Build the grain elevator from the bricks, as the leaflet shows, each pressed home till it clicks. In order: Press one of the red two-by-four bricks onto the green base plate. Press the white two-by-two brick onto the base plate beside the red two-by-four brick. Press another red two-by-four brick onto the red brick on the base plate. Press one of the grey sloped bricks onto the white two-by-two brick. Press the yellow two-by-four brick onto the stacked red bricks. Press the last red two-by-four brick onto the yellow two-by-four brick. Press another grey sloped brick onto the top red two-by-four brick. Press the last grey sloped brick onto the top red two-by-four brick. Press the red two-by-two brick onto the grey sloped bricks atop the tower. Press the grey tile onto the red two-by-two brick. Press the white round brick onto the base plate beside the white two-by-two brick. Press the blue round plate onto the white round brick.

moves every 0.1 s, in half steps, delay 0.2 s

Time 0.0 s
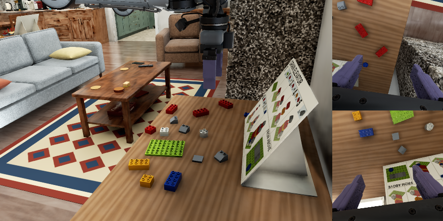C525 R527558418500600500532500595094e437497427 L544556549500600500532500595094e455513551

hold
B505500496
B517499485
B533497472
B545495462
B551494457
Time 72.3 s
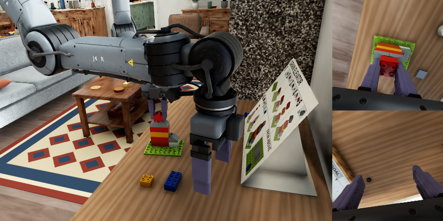C525 R517581352500600500550500587094e438528396 L488602457500600500599500483030e452543540

hold
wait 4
L500504500
L500508500
L499512501
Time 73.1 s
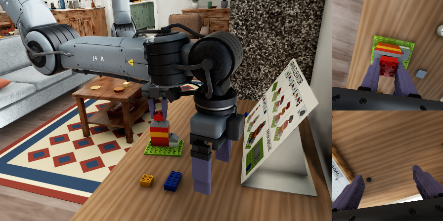C525 R517581352500600500550500587094e438528396 L488602458500600500599500483030e452543540

L499516501
hold
hold
hold
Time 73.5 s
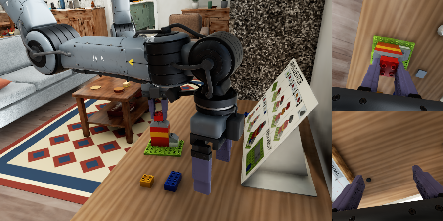C525 R517581352500600500550500587094e438528396 L488602457500600499599500483030e451543540

L497520503
L497522503
L497516503
hold
hold
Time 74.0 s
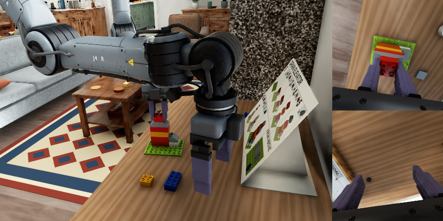C525 R517581352500600500550500587094e438528396 L488603458500600500599500483030e452543540

L499508501
L500502500500500500510
L500500500500500500509
hold
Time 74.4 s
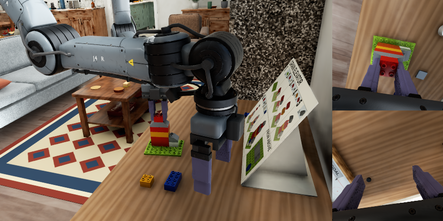C525 R517581352500600500550500587094e438528396 L488603458500600500599500483030e452543540

hold
hold
hold
L499496499500500500509
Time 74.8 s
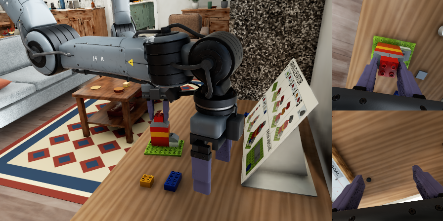C525 R517581352500600500550500587094e438528396 L488603458500600500599500483039e452543540

L500482497
L502466491
L514462470500502500500
L528470445500504500500
L554500425500508500500
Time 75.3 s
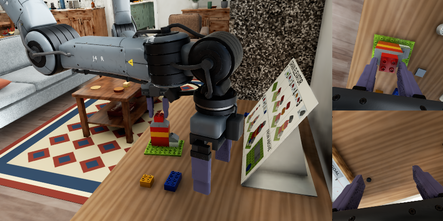C525 R517581352500600500550500587094e438528396 L488598456500600500599500483048e454543538

L578532419500512500500
L592554427499514499500
L593568441499514499500
L579578466500510500500
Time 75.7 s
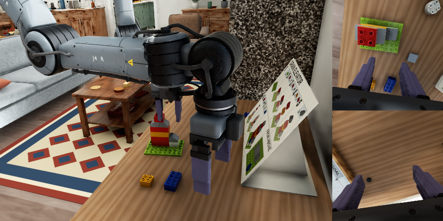C525 R517581352500600500550500587094e438528396 L502600440500600500597500476048e461543518

L563578484499508499500
L537564498
L516544503e505496483
L504522504
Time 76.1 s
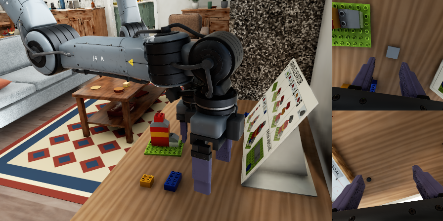C525 R517581352500600500550500587094e438528396 L518616433500600500595500469048e469540506

hold
hold
hold
L499516501
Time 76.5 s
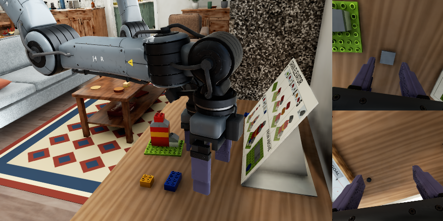C525 R517581352500600500550500587094e438528396 L519620433500600500595500469048e468540505

L500530500
L500534500
L500532500
L500526500
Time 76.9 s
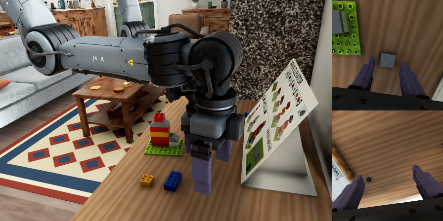C525 R517581352500600500550500587094e438528396 L519625434500600500595500469048e469540503

L500518500500500500460
L500508500500500500460
L500502500500500500460
L500500500500500500460
